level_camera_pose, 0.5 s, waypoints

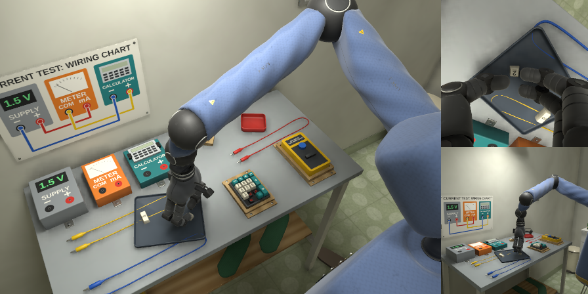R -89 924 592, 0 100 -1, -54 -1 -84, 14, tips 0 -19 159, 15 17 160, -15 17 160. Camera 954, 0 74 68, 100 -1 0
R478731398500600499446499416014t500500500i500500500m500500500

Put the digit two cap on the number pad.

R478735398499600500448500415014
